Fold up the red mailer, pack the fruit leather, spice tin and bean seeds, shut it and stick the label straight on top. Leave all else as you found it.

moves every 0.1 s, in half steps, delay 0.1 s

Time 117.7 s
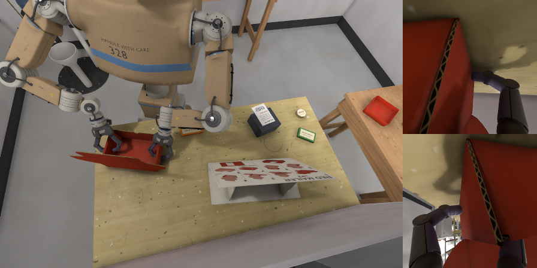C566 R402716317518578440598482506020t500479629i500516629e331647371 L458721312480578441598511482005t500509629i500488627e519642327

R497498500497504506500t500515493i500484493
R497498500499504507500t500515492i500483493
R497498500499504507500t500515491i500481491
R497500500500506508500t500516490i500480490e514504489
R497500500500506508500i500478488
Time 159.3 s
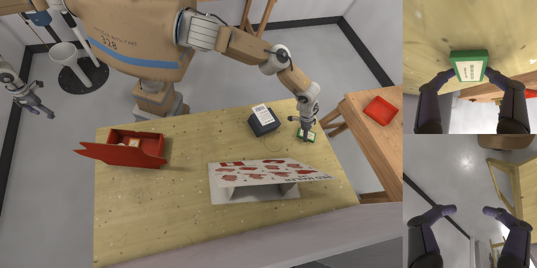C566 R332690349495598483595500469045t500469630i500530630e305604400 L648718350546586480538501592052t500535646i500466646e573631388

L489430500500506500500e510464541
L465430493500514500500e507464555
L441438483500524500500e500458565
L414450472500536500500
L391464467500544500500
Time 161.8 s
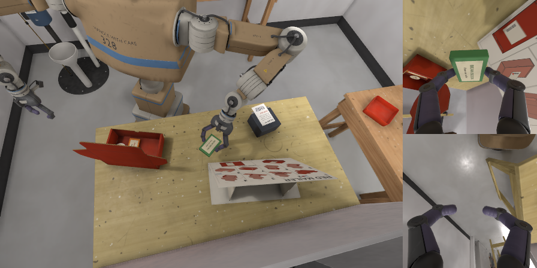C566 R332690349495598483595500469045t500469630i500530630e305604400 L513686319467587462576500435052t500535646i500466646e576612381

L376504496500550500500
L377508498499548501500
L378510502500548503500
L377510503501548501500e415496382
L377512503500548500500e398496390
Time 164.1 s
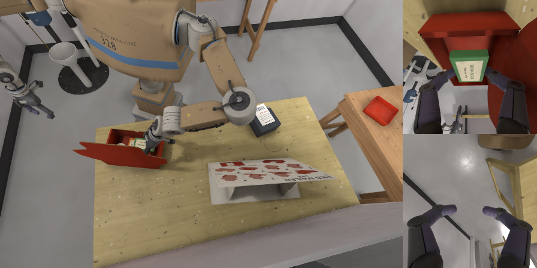C566 R331690349495598483595500469045t500469630i500530630e305604401 L445694320450587503494500400052t500535646i500466646e531612322

L500530503
L500544503
L501558501
L501568501
L503564503
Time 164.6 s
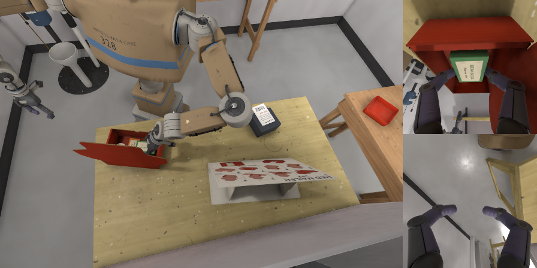C566 R331690349495598483595500469045t500469630i500530630e305604401 L445704320450587504494500400052t500535646i500466646e529618322

L503554503
L501538501
L501524501
L501512501e493504499
L501506501e493500499
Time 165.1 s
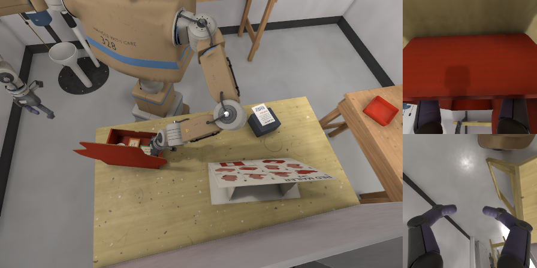C566 R332690349495598483595500469045t500469630i500530630e305604401 L445717320450587504494500400052t500535646i500466646e527627322

Le496500499
hold
hold
hold
L501496501t500492499i500512498
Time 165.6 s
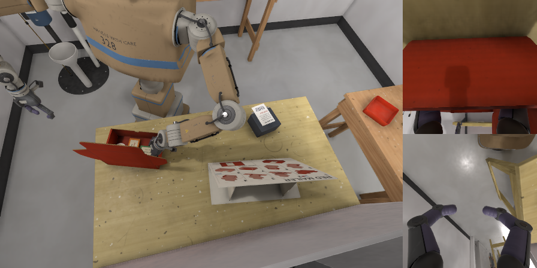C566 R331690349495598483595500469045t500469630i500530630e305604401 L445718320450587503494500400052t500535646i500466646e526627322

Lt500497500i500504500
Lt500501500i500499500
L501496501t500503500i500497500
Lt500505500i500495500
Lt500510500i500490500
L501496501t500507500i500492500
L501492501i500495500
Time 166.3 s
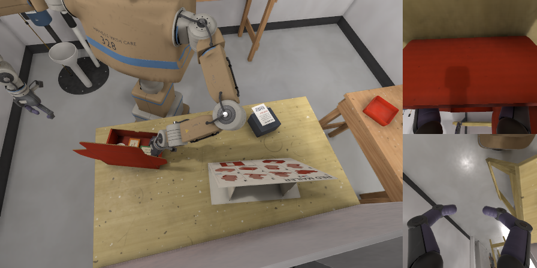C566 R331690349495598483595500469045t500469630i500530630e305604401 L445718320450587503494500400068t500543646i500458647e527627322

L500468503
L501440504
L503412503
L508400503501498499500
L531412506501488493500e525436503
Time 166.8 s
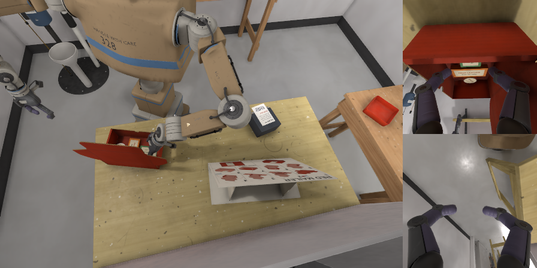C566 R331690349495598483595500469045t500469630i500530630e305604401 L445704320450587503494500400073t500545646i500456647e529620322

L561436510502476487500
L592462505503460480500
L609482494504450476500
L611490473503442472500
L604490451504440470500
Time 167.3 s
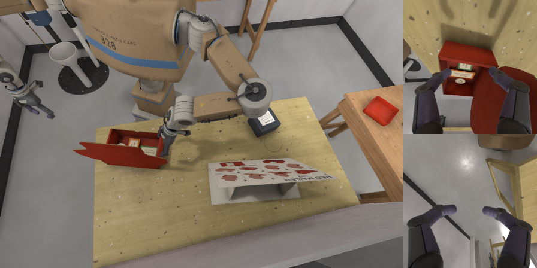C566 R332690349495598483595500469045t500469630i500530630e305604400 L466692319465593491526500403073t500545646i500456647e540608326

L587490429503444472500
L571490413503448472500e470472484
L549492427502460479500e465478481
L530494448500472486500
L514496475500486492500
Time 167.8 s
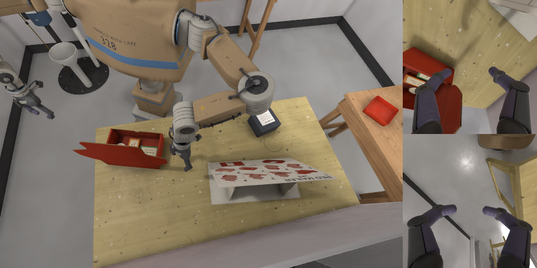C566 R332691349495598483595500469045t500469630i500530630e305604400 L485691300492598484565493424073t500545646i500456647e539602326

hold
hold
hold
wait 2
L499498501
hold
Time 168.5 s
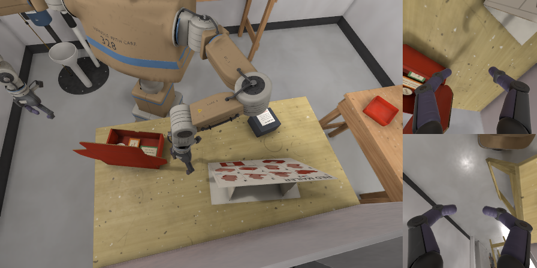C566 R332690349495598483595500469045t500469630i500530630e305604401 L486690298495598483567491426073t500545646i500456647e537601325

hold
L501498501
hold
B500500501
B499496510
B497489527
B495482544
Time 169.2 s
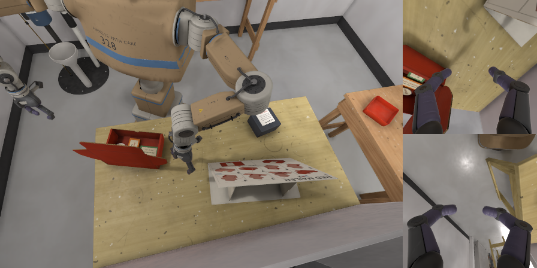C566 R332690347495598483596500471045t500469630i500530630e305604399 L488691299495598483569491428073t500545646i500456647e537601326

B494478555
B494476561
B495477558
B496480549
B497488531
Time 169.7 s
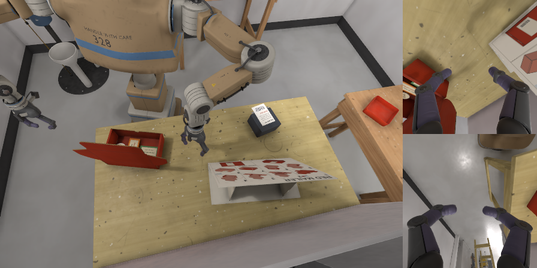C566 R337690333499598483600500491045t500469630i500530630e301604379 L500690318499598482582491443073t500545646i500456647e543601353

B498495514
hold
hold
hold
hold
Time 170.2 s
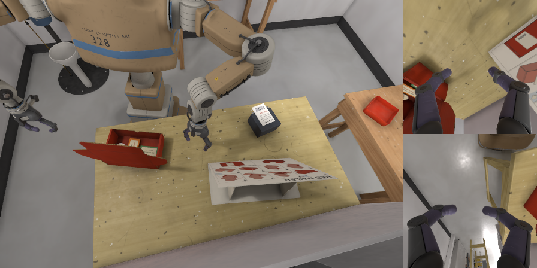C566 R339690331499598483600500495045t500469630i500530630e300604373 L502691322499598483584491446073t500545646i500456647e544601360

hold
Lt500505502i500495501
Lt500515503i500485502
Lt500524501i500476501
Lt500522499i500476499
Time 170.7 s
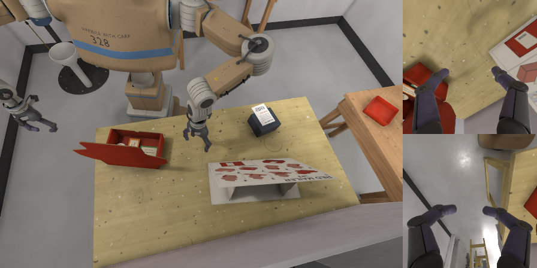C566 R339690331500598483600500495045t500469630i500530630e300604373 L502691321499598483584491446093t500556648i500446649e544601360

Lt500513498
Lt500507498
hold
Lt500501499
R501498501t500505500i500493501 L499498501501498501500t500493500i500506500
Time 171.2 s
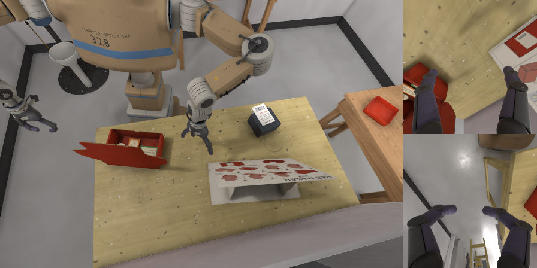C566 R339690331500598483600500495045t500469630i500530630e300604373 L502691321499598483584491446126t500575646i500427647e544601360

R504496499504506496500t500510500i500490501 L496498499504488507500t500487500i500511499
R511496494509512489500t500507500i500495500 L493498496510476513500t500488500i500510499
R521496487514522480500i500495500 L489498491517460520500t500491500i500510499
R530498479521532473500t500501500i500497500 L485498487521450527500t500494500i500511500
R537498475526542466500t500501500i500497500 L482496484524446530500t500495500i500512500
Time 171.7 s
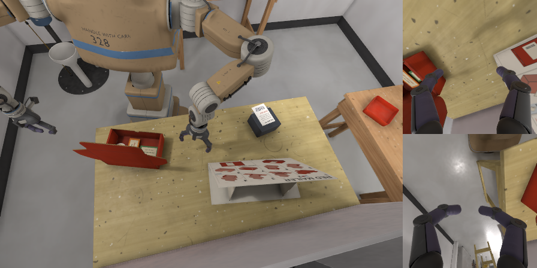C566 R343690329508599490598490482029t500477630i500522631e301604372 L499691320491599491594506466103t500560646i500440647e543602360

R541496473530546462500t500503500 L483496486524446530500t500495500i500512500
R543496472530548459500t500500499i500496498 L482496487525444531500t500494500i500512498
R543496472530548459500t500502498i500493497 L483498486527446530500t500493500i500512493
R543498472531548458500t500500499i500498499 L483498483528446531500t500492500i500513487
R541498473531548458500t500501501i500502501 L482498481529448530500t500492498i500512486
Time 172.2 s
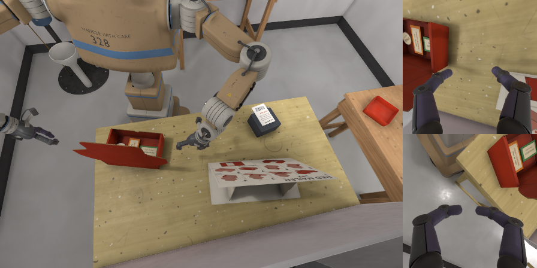C566 R354690321542590506573470439021t500479629i500516629e307610367 L494690316465594503592533520074t500550646i500460642e543607360

R541500473530550459500i500504502 L483498483531448531500t500492495i500510490
R543500475530548459500 L482496484531450531500t500492492i500510496
R544500476531548458500 L482496481534450531500t500491489i500510499
R544498476530548459500 L479498479534454531500t500488489i500505500
R541500476529548461500 L478500477537456531500t500490492i500505500
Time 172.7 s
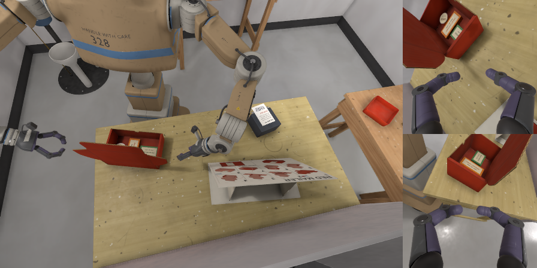C566 R367690313575566503527474407024t500479630i500520631e312622364 L488690310438578507560541569043t500536636i500477631e541615358

R541500479529548461500 L476498479538456533500t500493496
R538498482527542465500 L476498479538456533500t500495499
R533498485523536469500 L476498479538458533500t500495500e468538487
R524498490517526478500 L476498476541460536500t500495500e459538484
R513498496509516486500 L476498476538464533500t500495499i500503499e456536484
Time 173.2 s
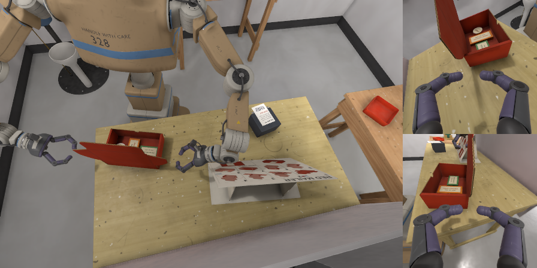C566 R377690306590541484484497401024t500479630i500520631e312638370 L482689303416554501515521597028t500525631i500480631e534625355

R506498500503508494500 L480500483532470527500i500500499
L486498489522478520500t500499499i500503499
R500496503 L493496496511488511500t500499500i500499500
hold
Li500498501
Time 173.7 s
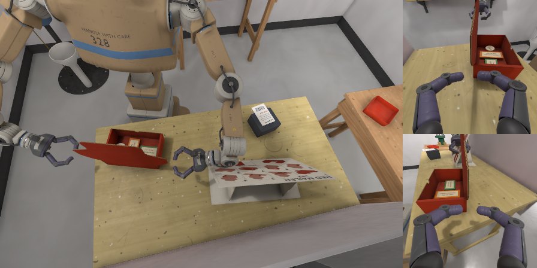C566 R378689305591538481479500402024t500479630i500520631e311641373 L478689298407537494493500600023t500521630i500481630e527632353

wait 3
R501496504 L499496507
L497494508
R500496506
hold
hold
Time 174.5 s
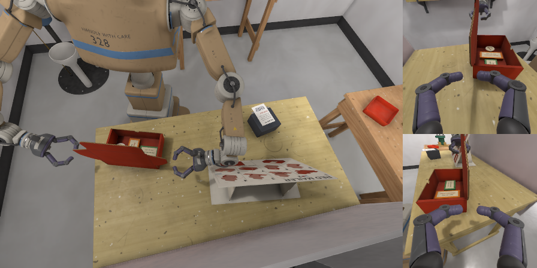C566 R378689306591538481479500402024t500479630i500520631e311641373 L478689298407537494493500600024t500520630i500480631e528632353

hold
R506496503t500502499i500498499 L494496506t500499500i500502499
R513496502t500504498i500495498 L487496507t500497499i500505498
R524496502t500502499i500499499 L476496507t500499500i500501500
R533498502t500503499i500496499 L465496507t500497499i500504499
R538498502t500502501i500498501 L459496507t500501500i500500501
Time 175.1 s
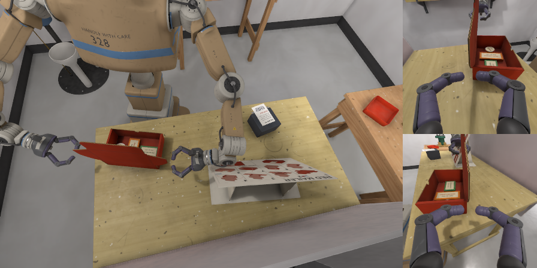C566 R381689305591538481479500402018t500482629i500517629e312642373 L475689299408537494493500600019t500519629i500483630e528633354

R538498502t500500501i500498500 L462496507t500498500i500504499
R528496503t500501501i500499501 L470496507t500501500i500500501
R518496502t500501499i500497499 L480496506t500497499i500504498
Rt500499500i500501501 Lt500499500i500501500
Rt500502499i500497499 Lt500497500i500504499
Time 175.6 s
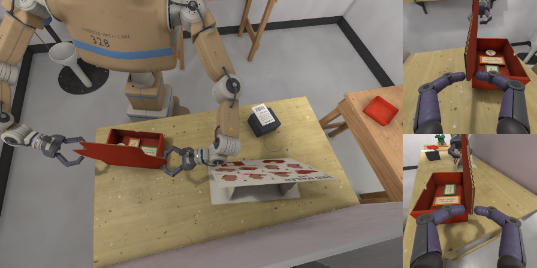C566 R389689305591538481479500402014t500484630i500515630e315645372 L467689299408537494493500600016t500518629i500485630e527636355

Rt500501501i500501501 Lt500500501i500500501
Lt500498499i500503499
Rt500504501i500496501 Lt500496501i500503501
R501496504t500505500
Ri500495500 Lt500496501i500503501
Rt500504500i500495500 Lt500496500i500504501
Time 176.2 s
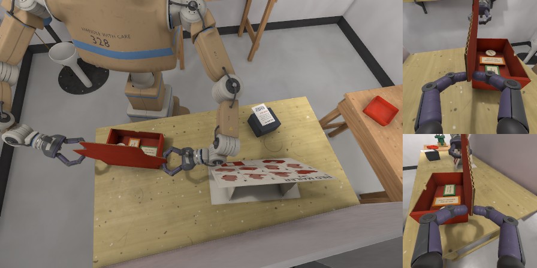C566 R389689305591538481479500402005t500489630i500511631e315645372 L467689299407537494493500600006t500512630i500490630e527636355

Rt500503500i500495500 Lt500496500i500504500
Rt500504500i500495500 Lt500496500i500505500
Rt500500499i500497498 Lt500500499i500503498
Rt500504496i500492494 Lt500496497i500508495
Rt500507494i500486490 L497496506t500493494i500513491
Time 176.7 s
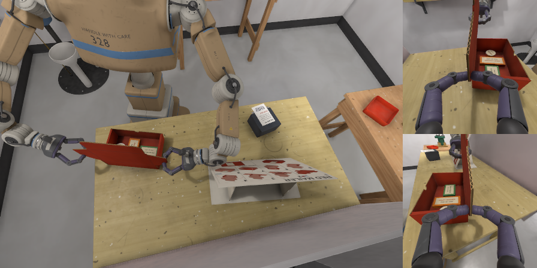C566 R389689305591538481479500402000t500491630i500508631e315645372 L467689299407537494493500600000t500509630i500493631e527636355

Rt500509494i500485490 Lt500491493i500514490
Rt500509494 Lt500490494i500514491
Rt500510494
hold
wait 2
R499498504499506499500 L497496506500496500500
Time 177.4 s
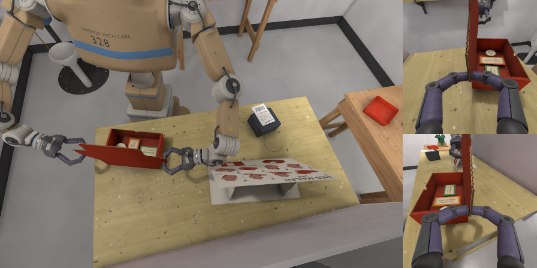C566 R389689305591538481479500402000t500492629i500506630e315645372 L467689299407537494493500600000t500508630i500494630e527636355

R500498506499510499500e487510518 L496496510501492501500
R501498510500518497500 L497498514500484503500
R503498511500526497500 L497498514499474504500
R504498516499532496500 L498496516497466503500
R504498516499536496500 L498496516499462504500
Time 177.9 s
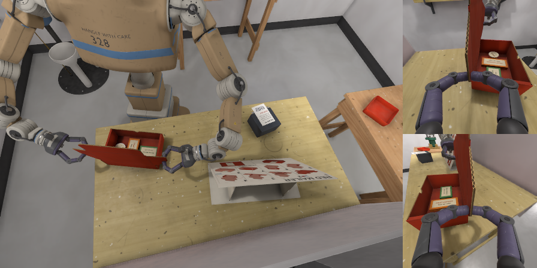C566 R389689306588536470467500406000t500492629i500507630e311649380 L466689300408536483482500598000t500508629i500494630e535645365

R506498517499540496500 L497496517499460504500
R508498517496542496500 L493496518499460504500
R510498518496540496500 L491496520497460506500
R511498520497540497500 L490496521496460504500
R514498520497540497500 L487498521496460504500
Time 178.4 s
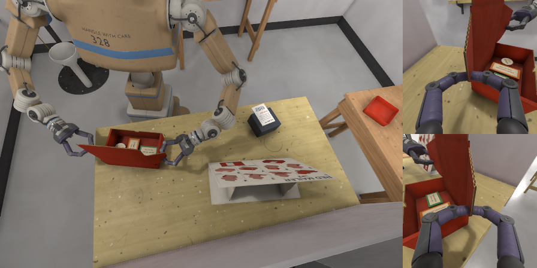C566 R391689309574533441438500422000t500492629i500507630e308660397 L466689304418533453450500587000t500508630i500493630e541660389

R515498519496540496500e535544547 L486498520496462504500
R517498517494538497500e549548547 L483498520496462504500
R521498519494540497500e570556551 L480498520496460504500
R522498517494540497500 L479498521494460506500e422550574
R524500516493540496500 L476500521493462504500
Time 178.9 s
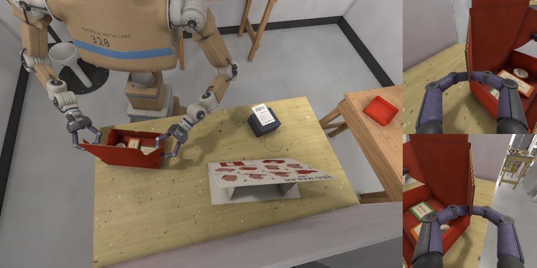C566 R394689313549529418414500448000t500492629i500507630e319672411 L463689308439530426423501564000t500508630i500493630e533671409

R527500516493540496500 L473500518493462504500
R528502514493538499500 L470500518493462504500
R531504512492538500500 L467502515493462504500
R534504512492538500500 L465506515491464503500
R531512514492532500500 L467510515492470500500
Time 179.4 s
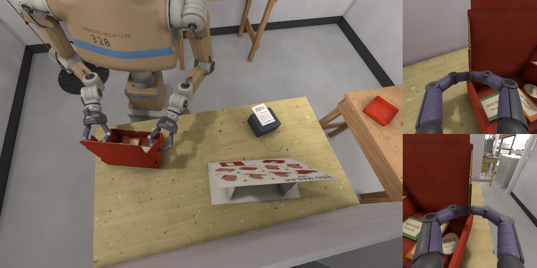C566 R399690316519523404402501481000t500492629i500507630e348682423 L459689312467523408406500533000t500508630i500493630e506680427

R527518516494522500500 L473516518493478499500
R517528520496508501500 L481526521494492500500
R510536521496496501500 L487534521496504501500
R503538517496488501500 L494536517497512500500
R500534511497484500500 L497534511497516500500
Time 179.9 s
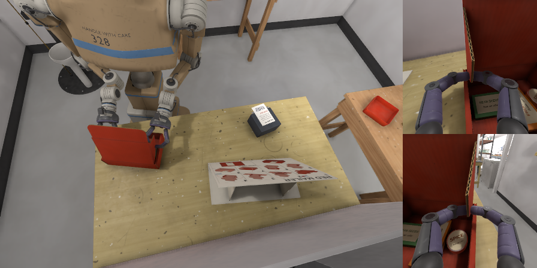C566 R403695320503518402400501497000t500492630i500508630e362681427 L456695316482518403402500518000t500508630i500493630e493679435

R499530507499484501500 L499528507497518500500
R497524506499484501500 L499524504499518499500
R499518504499488501500 L497516503500514500500
R500512503500490500500 L497510503500508500500
hold
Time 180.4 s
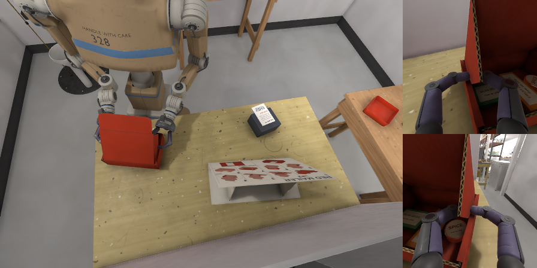C566 R402702322514515402401500486000t500492630i500507630e353682428 L457702318471516406404500530000t500509631i500493630e502679433

hold
hold
L500498500500500500500t500489492i500514492
hold
hold
hold
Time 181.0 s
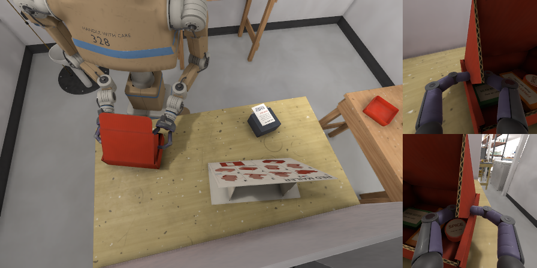C566 R402702322516515403401501484000t500491630i500507630e352682428 L457702318471515406405500530000t500509631i500494630e503679433

L499500501t500493495i500509495
L496502501501504499500t500499499i500502499
Lt500502500i500498500
L496502501t500504500i500496500
Lt500507499i500491500
Lt500519499i500476500
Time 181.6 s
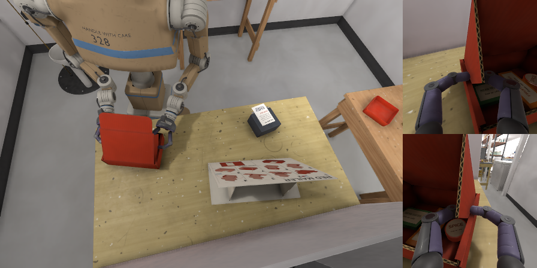C566 R402702322516515403401501484000t500491630i500507630e352682428 L457702318470516406405500531004t500513631i500492629e503679433

Rt500511492i500485492 Lt500522504i500459510
Lt500523513i500453515
L496498501t500521514i500476513
Lt500514510i500494507
Li500506503
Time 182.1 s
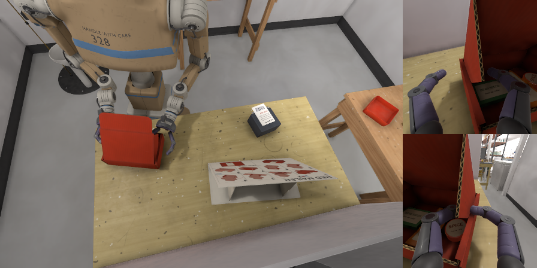C566 R402702322516515402401501484000t500491630i500507630e352682428 L457703318469516406405500531082t500545644i500446644e503679433

hold
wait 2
Li500501500
hold
hold
L499496501
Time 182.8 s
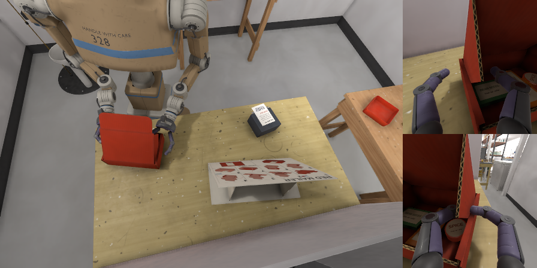C566 R402702322516515402401501484000t500491630i500507630e352682428 L457703318469516406405500531080t500549646i500452646e503679433

L500496503
L500496503
L500494503
hold
hold
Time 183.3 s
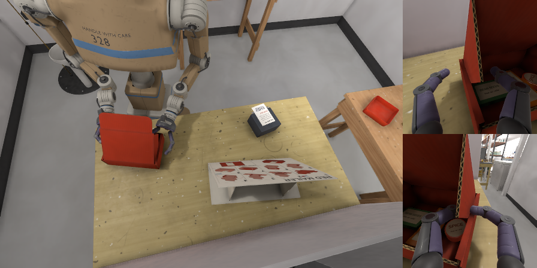C566 R402702322516515402401501484000t500491630i500507630e352682428 L457702319469516406405500531080t500549646i500452646e503679434

Rt500511491i500486493 L499498501
hold
hold
L499500499
hold
hold
L500498500
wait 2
L500496503
